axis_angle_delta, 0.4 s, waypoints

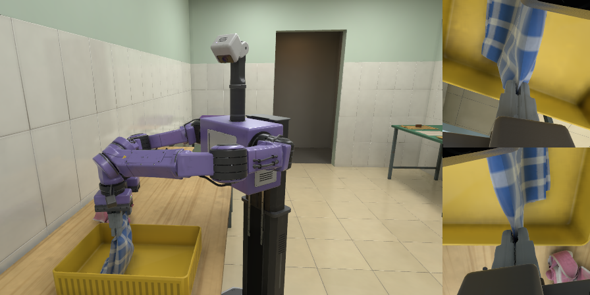R 502 -25 179, -1 0 -100, 89 -46 -1, 6. L 565 92 179, 0 -1 -100, -89 46 -1, 4. Base. Camera 730 892 616, -54 -80 -24, -83 56 -1

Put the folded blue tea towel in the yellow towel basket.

right position: -8.3 6.2 -7.7; rotation: 0.03 -0.03 -1.00 8.9; gripper: 0.6
left position: -6.8 5.3 -7.7; rotation: 0.09 0.06 -0.99 9.0; gripper: 0.5
base: 0.0 0.0 0.0
